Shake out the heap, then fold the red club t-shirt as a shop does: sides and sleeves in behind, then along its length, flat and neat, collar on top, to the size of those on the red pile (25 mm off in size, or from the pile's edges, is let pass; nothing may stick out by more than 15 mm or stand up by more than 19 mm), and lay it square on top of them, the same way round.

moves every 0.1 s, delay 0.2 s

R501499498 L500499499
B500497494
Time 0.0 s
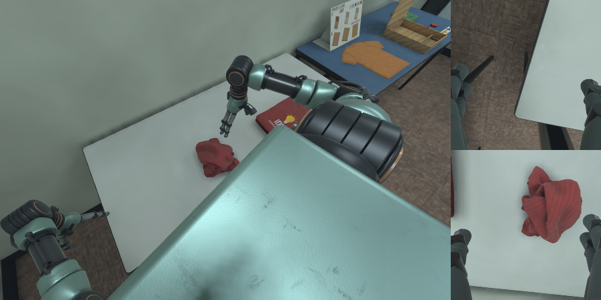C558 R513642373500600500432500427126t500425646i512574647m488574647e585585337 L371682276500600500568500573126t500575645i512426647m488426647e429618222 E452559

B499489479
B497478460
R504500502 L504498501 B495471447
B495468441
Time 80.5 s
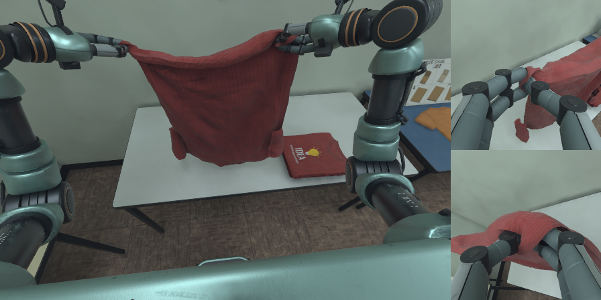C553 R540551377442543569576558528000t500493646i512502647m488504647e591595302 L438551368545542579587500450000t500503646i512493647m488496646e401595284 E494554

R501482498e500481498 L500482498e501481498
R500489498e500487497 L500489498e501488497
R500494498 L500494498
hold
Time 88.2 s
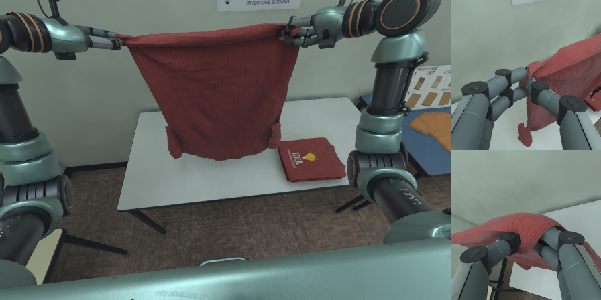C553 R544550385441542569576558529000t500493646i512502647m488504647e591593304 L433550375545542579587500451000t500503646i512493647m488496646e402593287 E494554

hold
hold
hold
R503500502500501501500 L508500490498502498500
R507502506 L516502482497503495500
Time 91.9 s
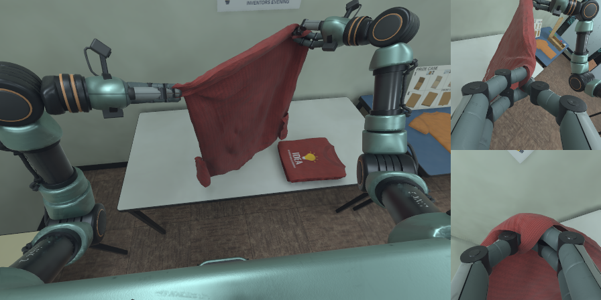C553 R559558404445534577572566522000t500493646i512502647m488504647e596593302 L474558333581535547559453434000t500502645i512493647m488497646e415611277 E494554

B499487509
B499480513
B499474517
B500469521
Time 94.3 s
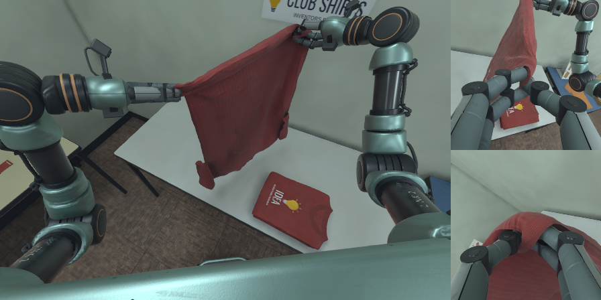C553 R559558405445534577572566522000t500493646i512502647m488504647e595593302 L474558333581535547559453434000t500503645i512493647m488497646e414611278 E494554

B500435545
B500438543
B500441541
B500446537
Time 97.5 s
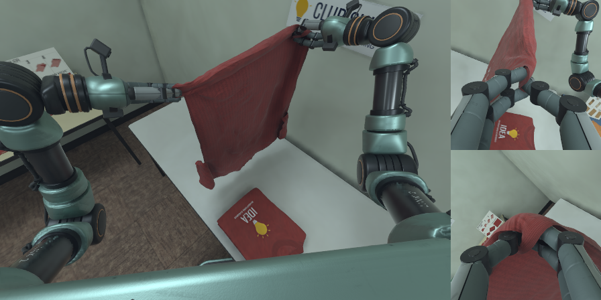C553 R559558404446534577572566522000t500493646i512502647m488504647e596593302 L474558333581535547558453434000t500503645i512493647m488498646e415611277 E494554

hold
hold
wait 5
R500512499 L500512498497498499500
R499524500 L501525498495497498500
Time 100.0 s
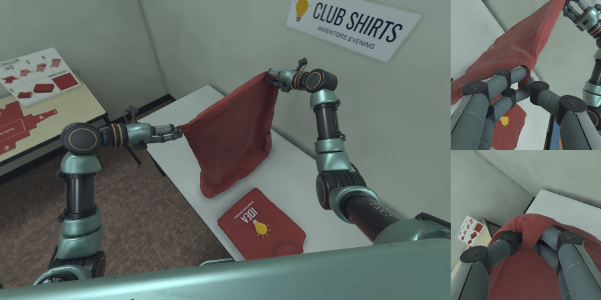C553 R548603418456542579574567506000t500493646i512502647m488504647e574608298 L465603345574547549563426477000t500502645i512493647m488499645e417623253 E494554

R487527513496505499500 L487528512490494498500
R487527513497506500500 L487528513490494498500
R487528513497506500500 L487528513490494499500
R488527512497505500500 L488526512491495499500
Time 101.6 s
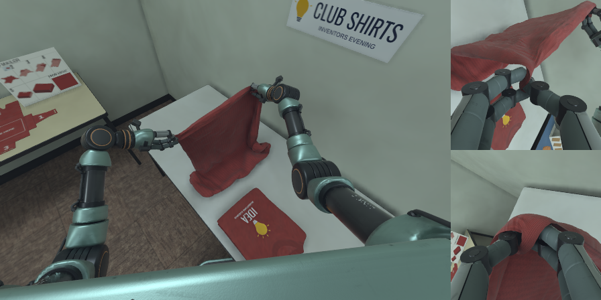C553 R537628430468550581574566488000t500493646i512502647m488504647e560604304 L454628358568557545561421509000t500502645i512493647m488500645e418622256 E494554

B545533500
B550537500
B553538500
B552536500
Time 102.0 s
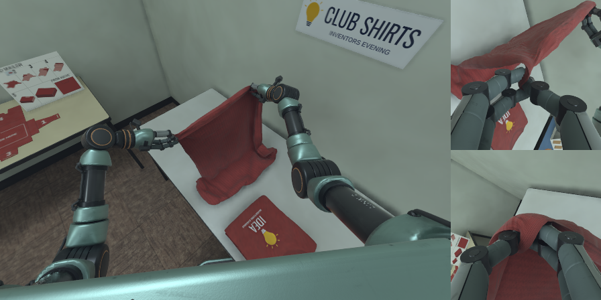C553 R537628431468550581574566488000t500493646i512502647m488504647e559603305 L453628358568557545561421509000t500502645i512493647m488500645e417622258 E494554

B547533500
B539529500
B529522500
B519514500
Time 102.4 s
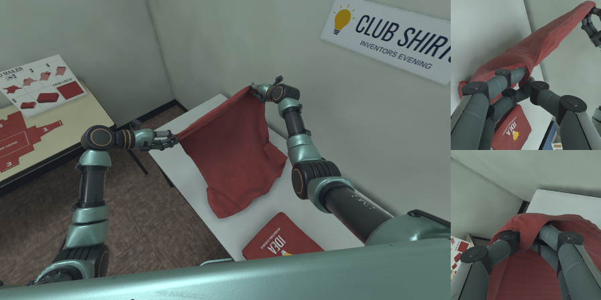C553 R538628430469550580574566488000t500493646i512502647m488504647e561604302 L454628357568557545560421509000t500502645i512493647m488500645e419622255 E494554

B509506500
hold
hold
hold
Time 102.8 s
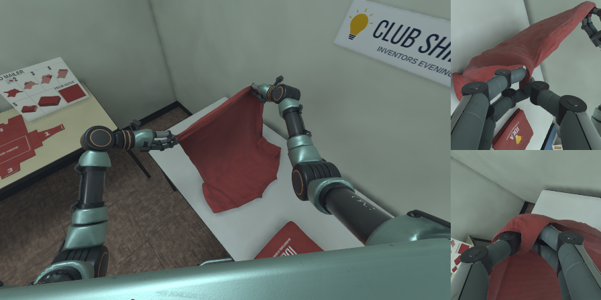C553 R538628429469550580574566488000t500493646i512502647m488504647e562604301 L455628356569557545560421509000t500502645i512493647m488500645e420622254 E494554

hold
hold
hold
hold
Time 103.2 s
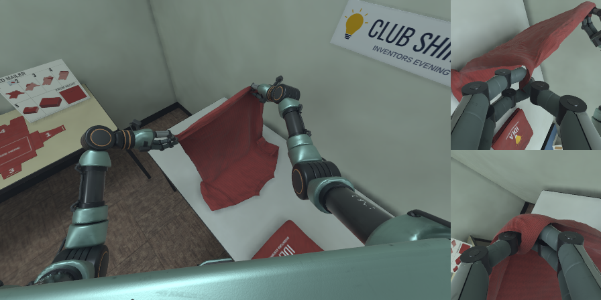C553 R537628430468550581574566488000t500493646i512502647m488504647e559604304 L454628358568557545561421509000t500502645i512493647m488500645e417622257 E494554

hold
hold
hold
L500499499
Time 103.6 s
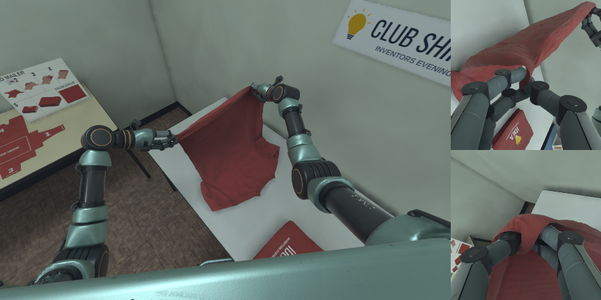C553 R537628430468550581574566488000t500493646i512502647m488504647e560604303 L454628357568557545560421509000t500502645i512493647m488500645e418622256 E494554

R500500499 L500500500
R500503499e499502502 L500504499e501504502
R500509499e499508502 L500509498e500510502
R500514498e499514502 L500514498e500516502
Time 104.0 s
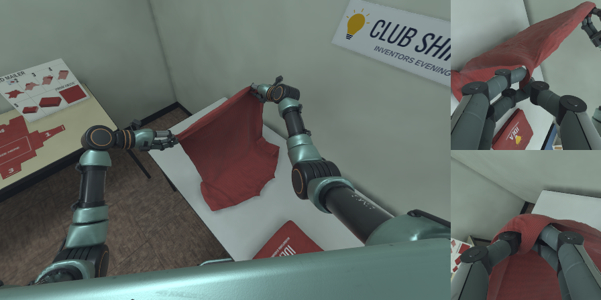C553 R537628430468550581574566488000t500493646i512502647m488504647e560604303 L454628358568557545561421509000t500502645i512493647m488500645e418622256 E494554

R500518498e499518502 L500518499e500519502
R500523499e500519502 L500523499e501521501
R500527499e500520502 L500527499e501523500
R501523499e500519502 L500523499e501522501
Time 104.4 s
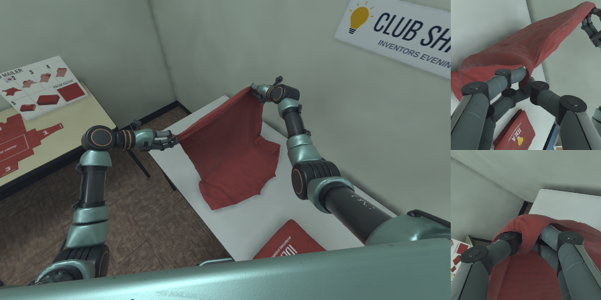C553 R537628430469550581574566488000t500493646i512502647m488504647e560604303 L454628358568557545561421509000t500502645i512493647m488500645e418622256 E494554

R501521498e500520502 L500521498e500521501
R501519498e500519502 L500520498e500521501
R500518499e500518502 L500518498e500520502
R500519499e500519503 L500520498e500521502
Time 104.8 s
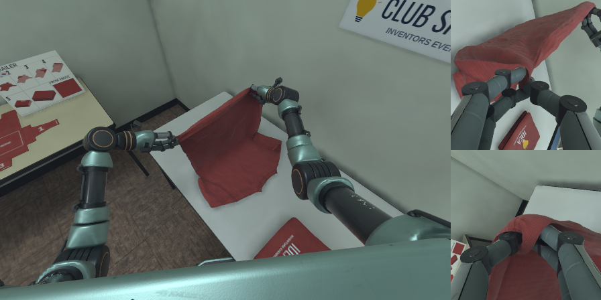C553 R537630430468550581574566488000t500493646i512502647m488504647e560604303 L454630358568557545560421509000t500502645i512493647m488500645e419623256 E494554

R500521499e500520502 L500521499e500522502
R501520499e500520502 L500520499e500521502
R501520499e500519502 L500519499e500521502
R501520499e500519502 L500521498e500521502
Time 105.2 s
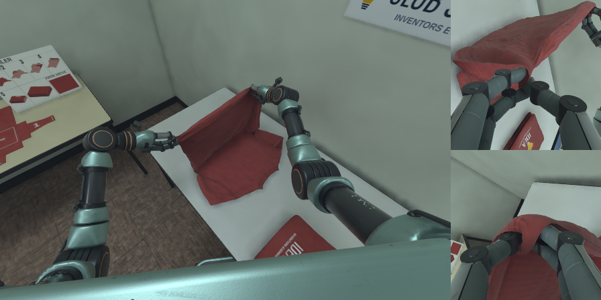C553 R537630430468550581574566488000t500493646i512502647m488504647e560604303 L454630358568557545561421509000t500502645i512493647m488500645e419623256 E494554

R500520498e500520502 L500520498e500521502
R500519498e500520502 L500520499e500521502
R500519499e500519502 L500519499e500521502
R500520499e500520502 L500520499e500521502
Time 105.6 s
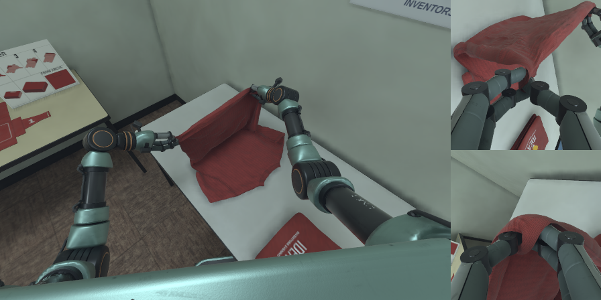C553 R537630430468550581574566488000t500493646i512502647m488504647e560604303 L454630357568557545561421509000t500502645i512493647m488500645e419623256 E494554

R500519499e500519502 L500519499e500521502
R501522498e500520502 L500521499e500521501
R501521499e500519502 L500521498e500521501
R501519499e500519502 L500520498e500521501
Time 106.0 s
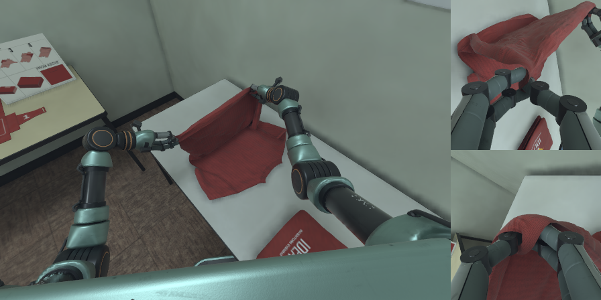C553 R537629430468550581574566488000t500493646i512502647m488504647e560604303 L454629358568557545560421509000t500502645i512493647m488500645e419623256 E494554

R500516499e500519502 L500517499e500520502
R500514499e500519502 L500514499e499520503
R500510499e500515502 L500510499e499516503
R500505499 L500505498
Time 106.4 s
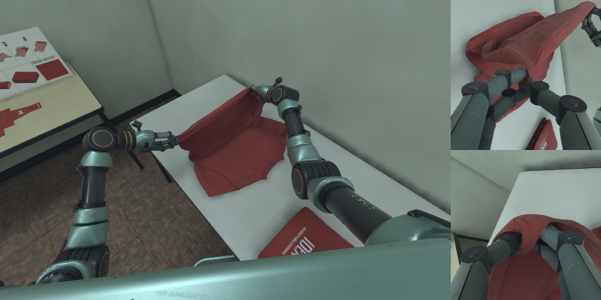C553 R537629430468550581574566488000t500493646i512502647m488504647e560605303 L454630358568557545560421509000t500502645i512493647m488500645e418624256 E494554

hold
hold
R501499498
hold
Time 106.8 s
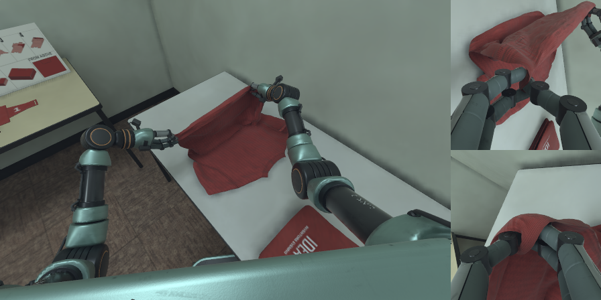C553 R537628430468550581574566488000t500493646i512502647m488504647e560604303 L454628358568557545561421509000t500502645i512493647m488500645e418622256 E494554

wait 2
L500499499
hold
B502501500
B508505501
B519512502
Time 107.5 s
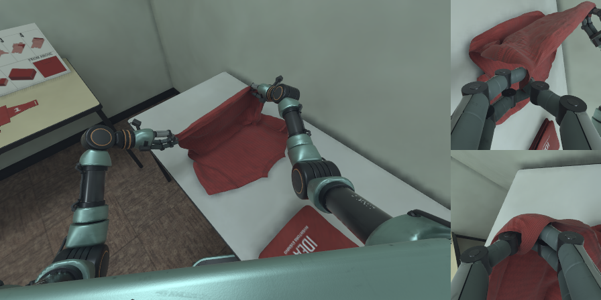C553 R537628430468550581574566488000t500493646i512502647m488504647e560604303 L454628358568557545561421509000t500502645i512493647m488500645e418622256 E494554

B531519503
B541525504
B549530505
B554533506
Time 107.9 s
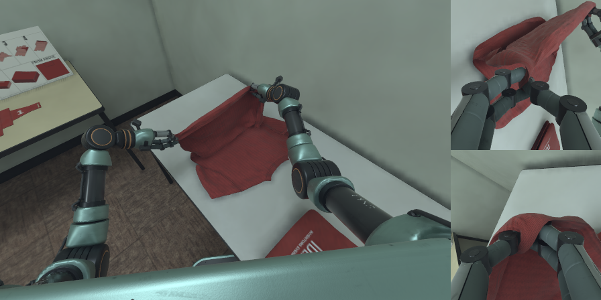C553 R537627431468550581574567488000t500493646i512502647m488504647e558604306 L454627359568557546561421509000t500502645i512493647m488500645e417622259 E494554

B555535506
B556535506
B553533505
B547529505
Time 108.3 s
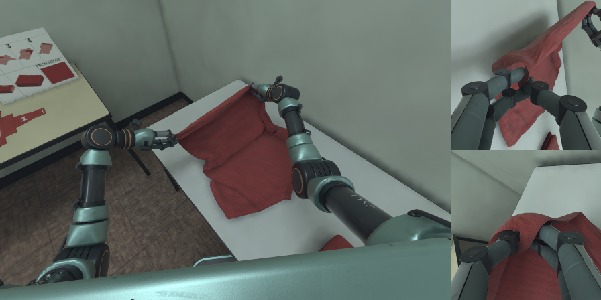C553 R537628431468550581574566488000t500493646i512502647m488504647e558603306 L454628358568557545561421509000t500502645i512493647m488500645e416622259 E494554

B540525505
B530518504
B518511502
hold
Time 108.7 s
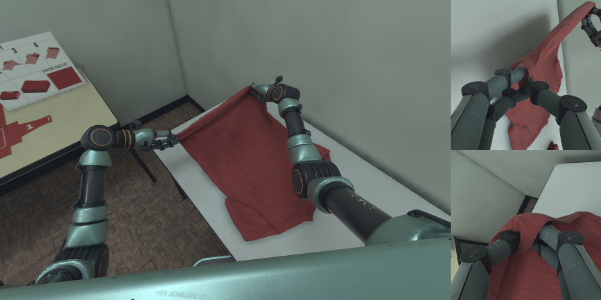C553 R537628430469550580574566488000t500493646i512502647m488504647e561604302 L454628357568557545560421509000t500502645i512493647m488500645e419622255 E494554

hold
hold
hold
hold
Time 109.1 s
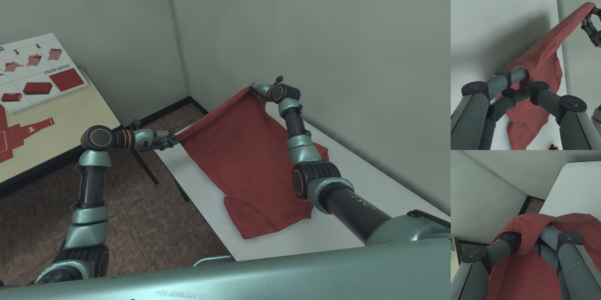C553 R538628430469550581574566488000t500493646i512502647m488504647e561604302 L454628357568557545560421509000t500502645i512493647m488500645e419622255 E494554

hold
hold
hold
hold
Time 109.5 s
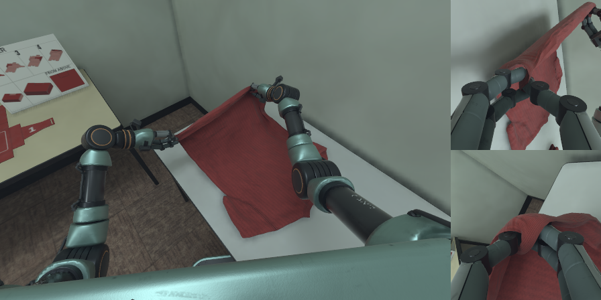C553 R537628430469550581574566488000t500493646i512502647m488504647e560604303 L454628358568557545560421509000t500502645i512493647m488500645e418622256 E494554

hold
R500499499 L500499499
hold
hold
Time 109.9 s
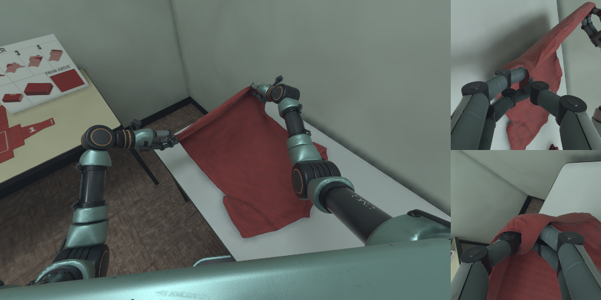C553 R537628430468550581574566488000t500493646i512502647m488504647e560604304 L454628358568557545561421509000t500502645i512493647m488500645e418622257 E494554

hold
R501498498 L501499498 B501500500
R502499497 L502499497 B502501500
R503499496 L502499496 B503502500
R504499495 L503499495 B504503500
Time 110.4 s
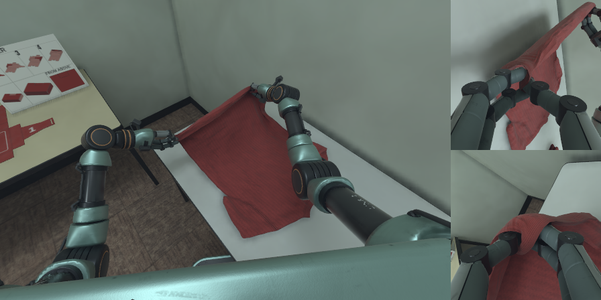C553 R537628430468550581574566488000t500493646i512502647m488504647e560604303 L454628358568557545561421509000t500502645i512493647m488500645e418622256 E494554

R505498494 L504499493 B506504500
R506498492 L505499492 B508505500
R507500491 L506499491 B509506500
R507499491 L507500490 B509506500
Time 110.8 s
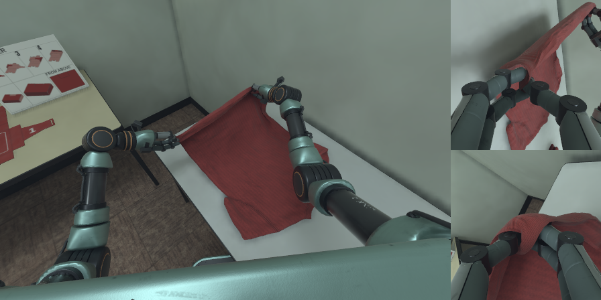C553 R539628429468550581574566488000t500493646i512502647m488504647e561605302 L456628356568557545561421509000t500502645i512493647m488500645e419623255 E494554

R508499490 L508499489 B510507500
R508499488 L508498488 B511507500
R509499487 L509499487 B512508500
R510499487 L510499487 B513509500
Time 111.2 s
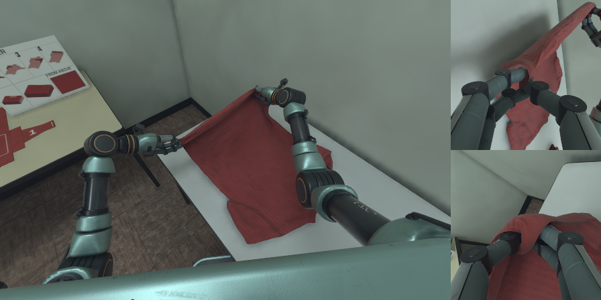C553 R542628425469550581574566488000t500493646i512502647m488504647e563609298 L459628352568557545561421509000t500502645i512493647m488500645e421624252 E494554

R511499487 L510499487 B513509500
R510499487 L509499487 B514509500
R511498486 L510499486 B514509500
R512498485 L512499485 B515510500
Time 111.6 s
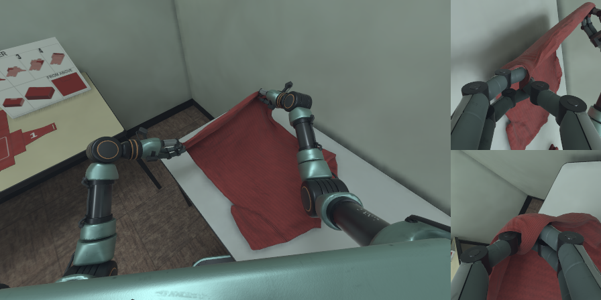C553 R545628420469550581574566488000t500493646i512502647m488504647e567612294 L463628347568557545561421509000t500502645i512493647m488500645e424626248 E494554

R511499486 L511500485 B514509500
R511499486 L511499485 B514509500
R510498486 L510499485 B514510500
R511499486 L510498486 B514510500
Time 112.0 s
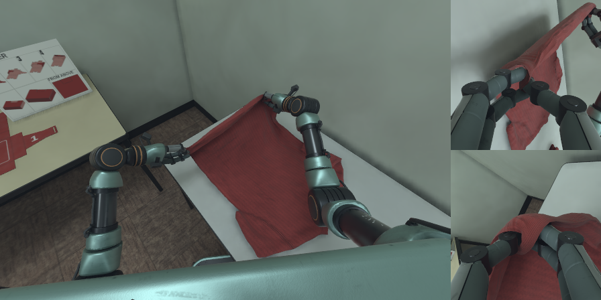C553 R550628414469550581574566488000t500493646i512502647m488504647e572615289 L467628342568557545561421509000t500502645i512493647m488500645e429628243 E494554

R510499487 L509499486 B514509500
R509499488 L509499487 B513508500
R510499488 L510499487 B513508500
R510499488 L510499488 B512508500
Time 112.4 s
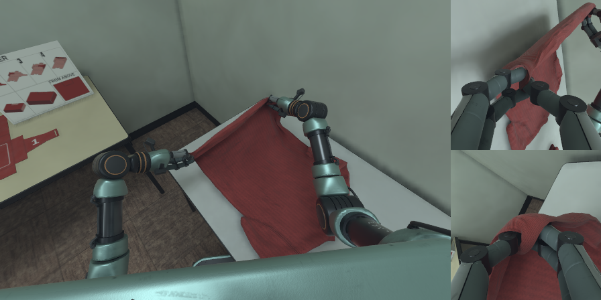C553 R554628409469550581574566488000t500493646i512502647m488504647e577617284 L471628336568557545560421509000t500502645i512493647m488500645e435629238 E494554

R508499489 L508500489 B511507500
R507499490 L506499490 B509506500
R506499491 L506499490 B509506500
R505498492 L505499492 B508505500
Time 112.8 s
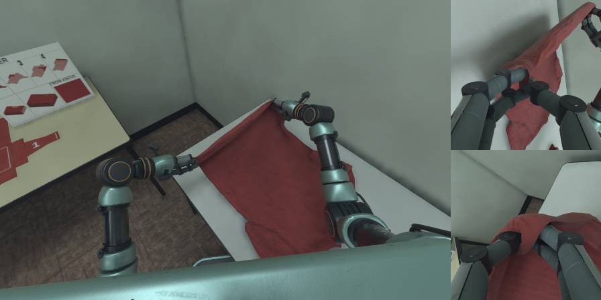C553 R558628404468550581574566488000t500493646i512502647m488504647e581618280 L475628332568557545561421509000t500502645i512493647m488500645e442629234 E494554

R505498493 L504499493 B506504500
R504499494 L503499494 B505503500
R503499496 L503499495 B504503500
R502498497 L502498496
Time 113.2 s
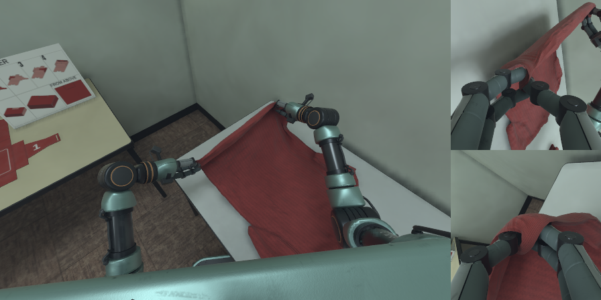C553 R560628401469550581574566488000t500493646i512502647m488504647e585618277 L477628329568557545561421509000t500502645i512493647m488500645e447629231 E494554

L500499498 B501501500
hold
hold
hold
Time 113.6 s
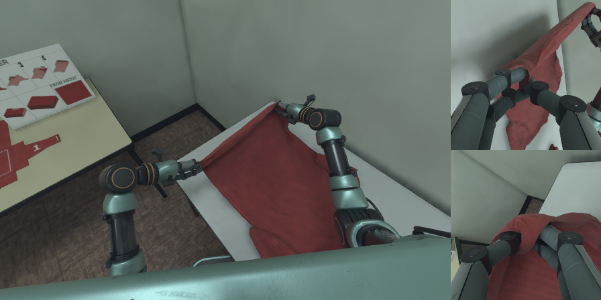C553 R561628400468550581574566488000t500493646i512502647m488504647e586618276 L478628328568557545560421509000t500502645i512493647m488500645e449629230 E494554

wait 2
R497505504499501500500 L498505503497497500500
R495511508497502501500 L496512508493495499500
R494515511496502501500 L495515511491493499500
R494515512496502501500 L494515511491493499500
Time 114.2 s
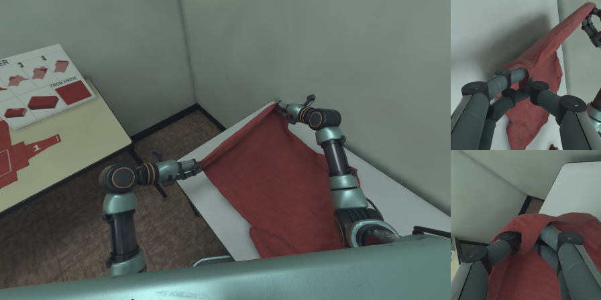C553 R561629401469551580574566487000t500493646i512502647m488504647e585618277 L478629328568558545561421511000t500502645i512493647m488500645e449629231 E494554

R494514512496502501500 L495515509492493499500
R494514511496502502500 L495515509491493499500
R494514510496502502500 L495514509491493499500
R494515511496503501500 L494515510491493499500
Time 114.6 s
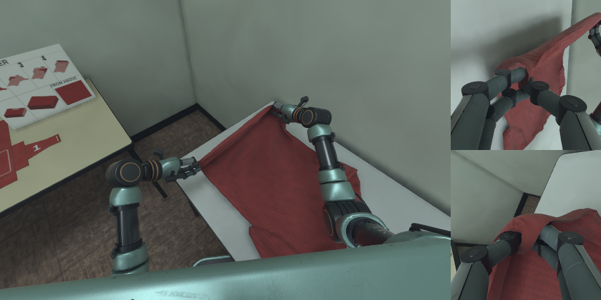C553 R559635405470554579572567482000t500493646i512502647m488504647e579618282 L476635332565562544558422524000t500502645i512493647m488500645e448629234 E494554

R495515511496503501500 L494515511491493499500
R495514511496502501500 L494515510492493499500
R495514511496502501500 L495515509492493499500
R494514511497502501500 L495515509491493499500
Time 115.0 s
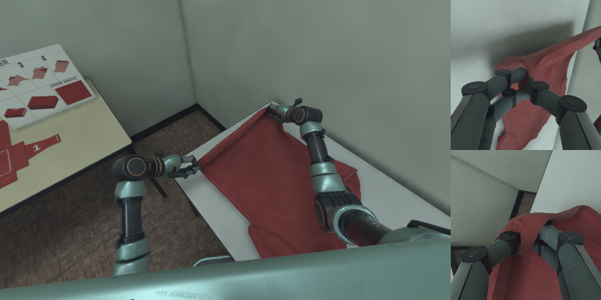C553 R556642411471558576570567475000t500493646i512502647m488504647e574616287 L474642338561567542553426541000t500503645i512493647m488500645e447629239 E494554

R496515510497503501500 L496516509492492500500m500518489
R498516509496504501500 L498517508492491500500
R499515508496504502500 L499518506492491500500
R500515507496503501500 L499517507493491501500
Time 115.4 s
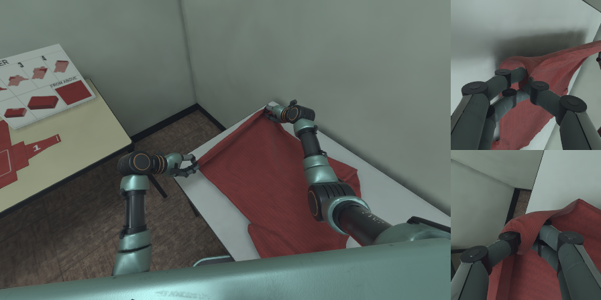C553 R555648415472561574568567470000t500493646i512502647m488504647e570613293 L472648342558571540548430554000t500503645i512493647m488500644e447629243 E494554

R500516507496503501500 L499517507493491501500
R499516508496504501500 L499517507493491501500
R499516509496504501500 L499518507493490501500
R499515508496503501500 L499518507493491501500
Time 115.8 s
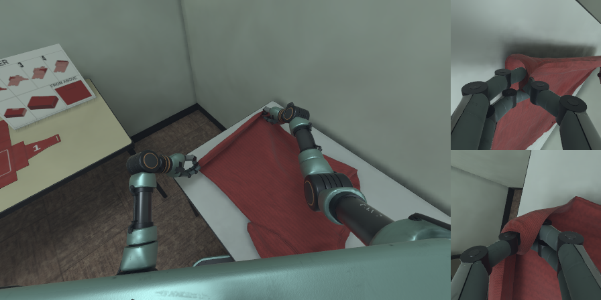C553 R554656419474565571566566463000t500493646i512502647m488504647e568608298 L472656345553575539541437566000t500502645i512493647m488500645e450628245 E494554

R499514507496503501500 L498516506493492500500
R499512506497503501500 L498513505494493500500
R499509505498503501500 L498511504495493501500
L499506502
